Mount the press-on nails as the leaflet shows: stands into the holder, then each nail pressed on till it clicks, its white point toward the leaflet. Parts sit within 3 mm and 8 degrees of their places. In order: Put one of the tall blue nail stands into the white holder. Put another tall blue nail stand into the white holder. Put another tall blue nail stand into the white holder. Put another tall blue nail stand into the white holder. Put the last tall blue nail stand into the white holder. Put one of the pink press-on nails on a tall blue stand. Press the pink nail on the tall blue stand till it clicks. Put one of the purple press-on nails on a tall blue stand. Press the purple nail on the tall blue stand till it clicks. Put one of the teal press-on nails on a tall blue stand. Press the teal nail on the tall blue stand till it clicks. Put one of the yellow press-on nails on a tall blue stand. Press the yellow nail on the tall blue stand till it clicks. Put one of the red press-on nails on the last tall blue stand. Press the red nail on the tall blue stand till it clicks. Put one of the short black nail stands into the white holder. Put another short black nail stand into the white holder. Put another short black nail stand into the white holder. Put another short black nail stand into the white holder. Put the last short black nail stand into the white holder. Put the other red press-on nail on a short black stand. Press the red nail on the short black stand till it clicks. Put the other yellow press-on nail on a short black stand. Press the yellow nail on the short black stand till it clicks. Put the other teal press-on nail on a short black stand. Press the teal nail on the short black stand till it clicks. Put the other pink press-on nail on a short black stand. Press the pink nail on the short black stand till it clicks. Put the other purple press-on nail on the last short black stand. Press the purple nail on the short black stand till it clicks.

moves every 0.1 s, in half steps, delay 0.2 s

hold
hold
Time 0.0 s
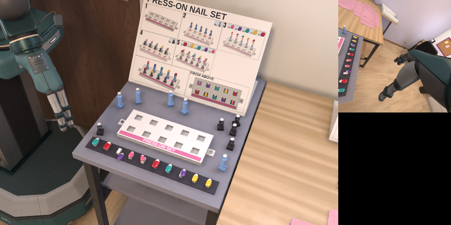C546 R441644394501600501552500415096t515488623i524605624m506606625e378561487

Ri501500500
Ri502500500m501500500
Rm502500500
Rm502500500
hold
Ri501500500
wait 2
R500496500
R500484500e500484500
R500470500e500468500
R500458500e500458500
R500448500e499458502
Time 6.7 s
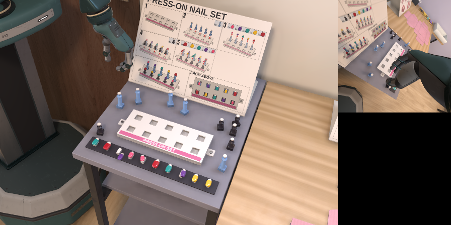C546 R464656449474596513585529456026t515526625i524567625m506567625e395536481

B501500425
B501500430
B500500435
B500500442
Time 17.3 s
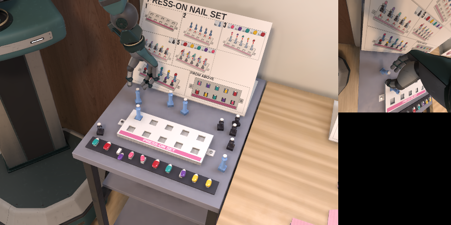C546 R479688466470591471585540535033t515523624i523571625m506571625e429552472

hold
R500516500t500504500i500495500m500496500
R502532501
R502534501i500495500m500496500
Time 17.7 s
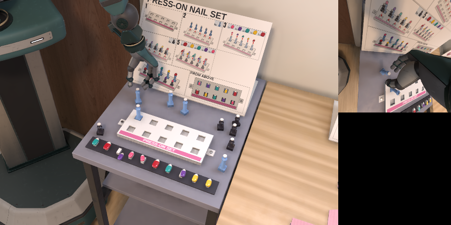C546 R479688467470591471585540535033t515523624i523571625m506571625e429552472

R499526502t500503500i500495500m500496500
R499516502t500503500i500495500m500496500
R500508500t500503500i500494500m500496500
Rt500503500i500494500m500496500
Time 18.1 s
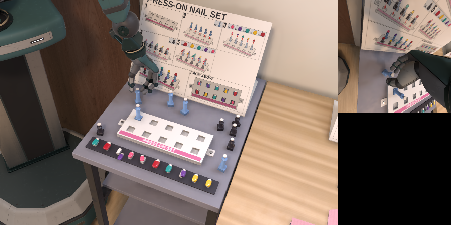C546 R480695467470591471585540535024t515527624i523565626m506566625e433556472

R500500500t500503500i500494500m500496500
Rt500504500i500494499m500496500
Ri500494499m500496500
Rt500499500i500496500m500495500
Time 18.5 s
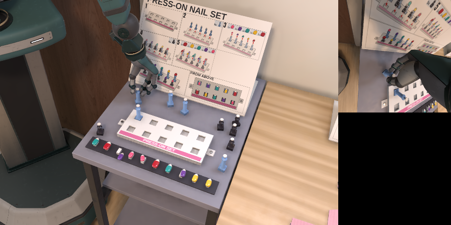C546 R480696467470591471585540535014t516530624i524558626m506561625e434557472

R500498500i500501500m500495500
R501488496500502500500i500501500m500495500
R505478491501506498500m500495500
R510474478503516500500t500503500i500498500m500500499
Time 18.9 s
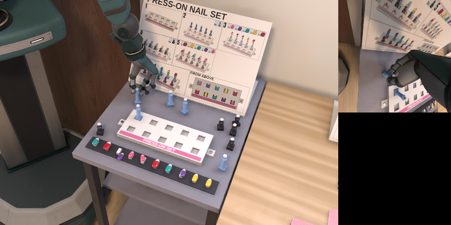C546 R480696467470591471585540535010t515530624i524554626m506556625e434557472

R516478464504526501500t500504499m500501499
R524482455506530499500t500505499i500497499m500500499
R525486451506532499500
R525488451507534498500t500502500
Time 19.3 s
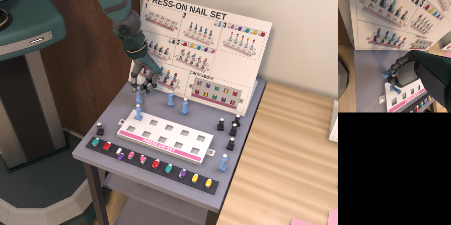C546 R482691463467591476588539526008t516531624i524554626m506554625e432555470

R524490448505534497500
R523494449505534497500i499498500
R522496451506534499500
R521500452506530499500
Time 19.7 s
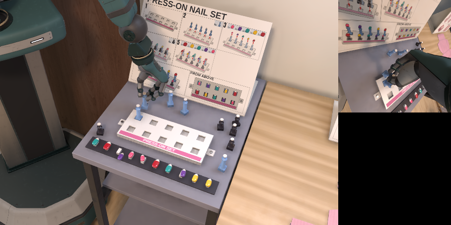C546 R487688453464593489593537505008t515531624i524553625m506555625e432556464

R520504457504526498500
R515506466503520497500
R510508478501514498500
R504508488
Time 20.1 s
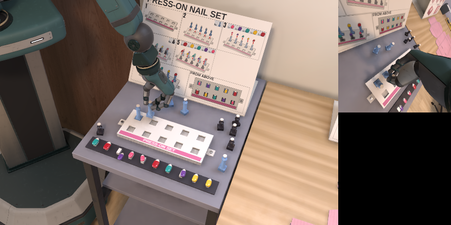C546 R492689444463593502592537485008t515531624i524553626m506554625e433559459

R501506496500502500500
hold
R498500499
hold
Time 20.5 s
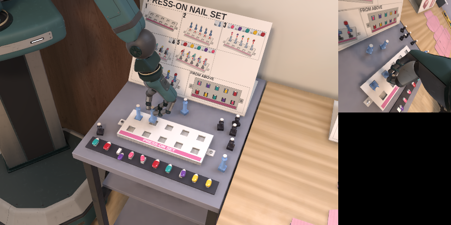C546 R494690441464593505591536479008t515531625i524553626m506554625e434561457

R500500500
hold
R503506500498494499500
R504512501497488500500
R504516501
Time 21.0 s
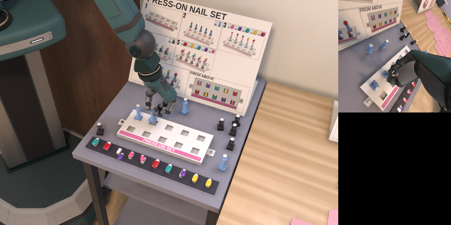C546 R494690441464593505591536479008t515531625i524553626m506554625e434561457

R502516501
R499512502
R499508502
R500506500
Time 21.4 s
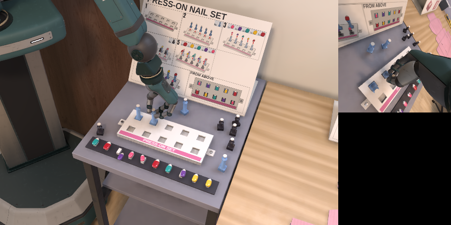C546 R494693441464593502592536483008t515530625i524552626m506554625e436563457

hold
hold
Ri500499500
R500498500t500501500i500499500
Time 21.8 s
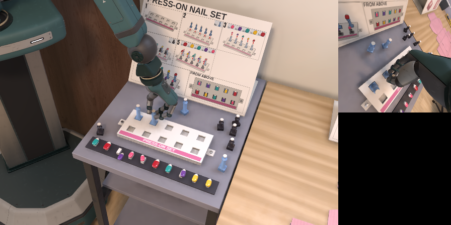C546 R494694441464593502592536483008t515531625i524553626m506554625e437564457

R498496499t500499500i500501500m500501500
R498494499t500496500i500503500m500503500
R500482500t500495500i500507500m500506500
R502468504500498500500t500489500i500517500m500515500
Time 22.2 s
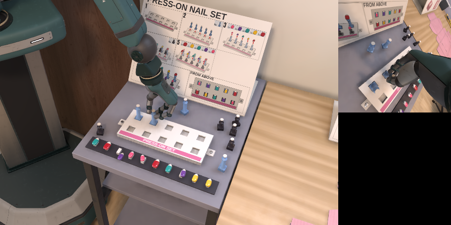C546 R494694441464593502592536483009t515530625i524553626m506555625e436563457

R509462518499490502500t500494499
R517466537499482502500t500498499
R529476557497474503500
R534488572496468505500t500501500
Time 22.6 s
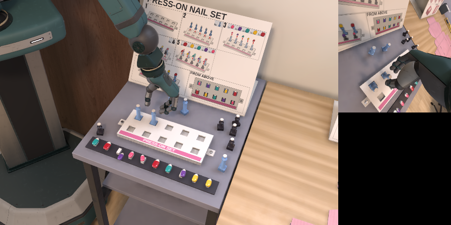C546 R495687443463593499592536488032t515521624i524569626m506568625e434560459

R538500577496466505500
R534508572497468503500
R526512557497474503500
R515514538499484502500t500501500
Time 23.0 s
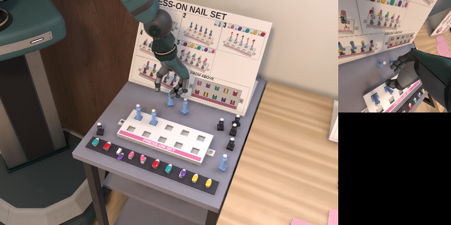C546 R503686458462592488592539509033t515522624i524571626m506570625e436561466

R508512519500492500500
R504508508
hold
hold
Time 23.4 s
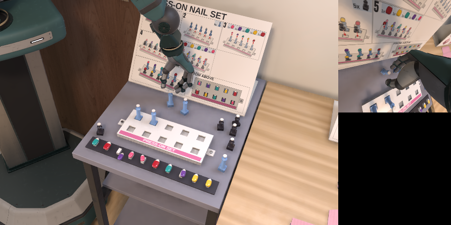C546 R506688464462591483590540518032t515523624i524571626m506570625e440564470

hold
R500516500t500504500i500493499m500495500
R502532501
R502534501t500504500i500494499
R500526500t500503500i500495500m500495500
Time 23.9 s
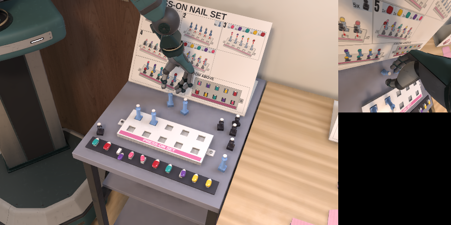C546 R506690464463591483590540518030t515524624i524570626m506569625e441565470

R500516500t500503500
R500510500t500503500i500496500m500495500
Rt500504500i500495500m500495500
Rm500495500
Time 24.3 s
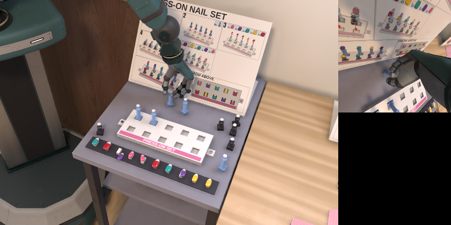C546 R506695464462591483590540518019t515528624i524562625m506563625e443569470

Rt500504500i500495500m500495500
Rt499504500i500495500m500495500
Ri500495500m500495500
R498498499t500501500i499499500m500499500
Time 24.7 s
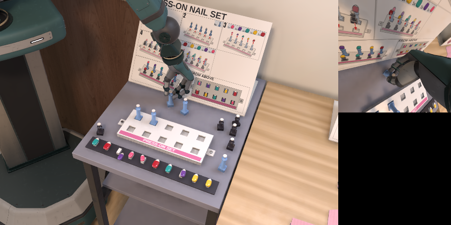C546 R506696465463591483590540518010t516532624i524557625m506557625e444569470

R498486496500502500500t501503499i499499499m500499499
R499472489501506498500
R498468470501516498500
R499470453504526498500t500503499
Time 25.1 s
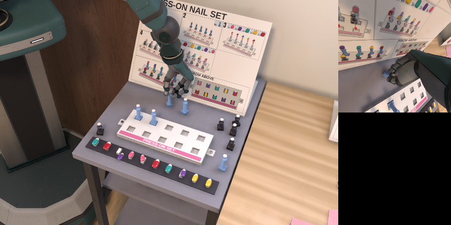C546 R506695464463591484590540518008t515532625i524555626m506555626e443568470

R499476440504532498500
R497480433504534498500
R496486432505536497500
R496492432505536497500
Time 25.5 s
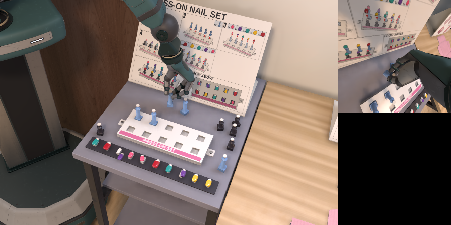C546 R506689456462592492592538503007t515533624i524556625m506555625e440565466

R496500435505534497500
R497508441504530498500
R497514456503522497500
R498514470501514498500
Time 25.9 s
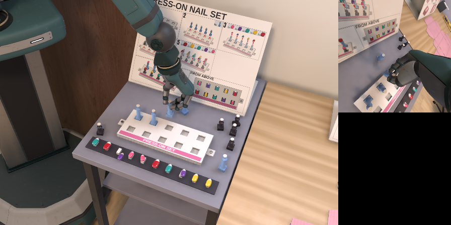C546 R506687442464593506591537480007t515533624i524556625m506555625e438564458

R497512485
R499508494
R500504497498500499500
hold
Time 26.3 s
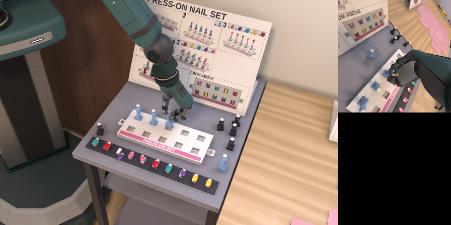C546 R505690436466593512588536470007t515533624i524556625m506555625e438567455

hold
R499500502500500500500
hold
R500504500500500503500
R501510498
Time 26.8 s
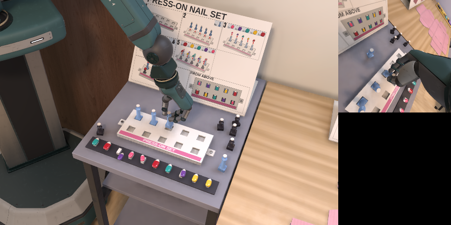C546 R505690435466593512588536469007t515533624i524556625m506555625e439567454

R501516498
R501516498
R500510500
R500506500
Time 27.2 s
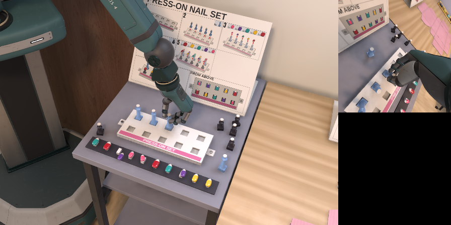C546 R505693435465593512588537470007t515533624i524556625m506555625e440569454

hold
hold
R500500500
hold
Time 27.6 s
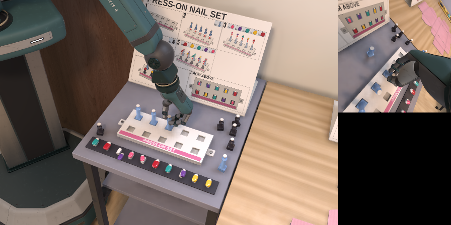C546 R505694435465593512588537470007t515533624i524556625m506555625e440570454

Rt500502500i500499500
R500498500t500501500m500499500
Rt500499500i500501500m500501500
R500498500t500497500i500503500m500503500
R500494500t500495500i500506500m500506500
R500478500t500489500i500514500m500515500
